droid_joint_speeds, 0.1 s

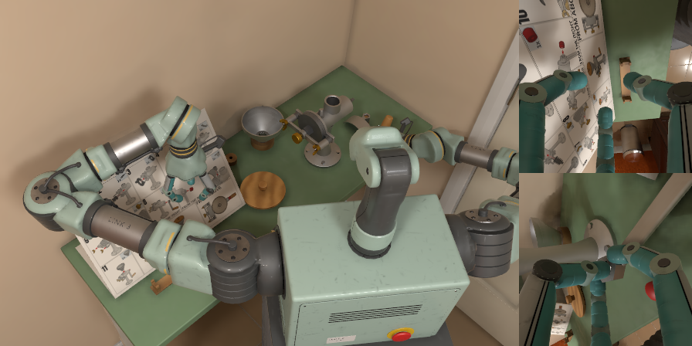R joints 57 54 -82 98 -108 22 3, 575 -171 59, 53 63 -57, -60 -19 -78, 10, tips 0 -3 137, 18 0 143, -18 0 143. L joints 84 66 -74 132 -128 124 -99, 358 301 210, -1 0 -100, -52 -85 1, 45, tips 0 30 146, 26 -15 147, -26 -15 147. Torso joints 384. Base. Camera -398 221 1227, 61 -7 -79, -11 -99 0

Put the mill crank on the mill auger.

[-0.24, -0.03, 0.61, -0.37, 1.45, 0.65, -1.36, 1.00, 0.000, 0.000, 0.000, 0.000, 0.000, 0.000, 0.000, 0.000, 0.000, 0.02, 0.00, 0.00, -0.01, 0.01, 0.01, -0.01, 0.69, 0.000, 0.000, 0.000, 0.000, 0.000, 0.000, 0.000, 0.000, 0.000, -0.006, 0.000, 0.000, 0.00]
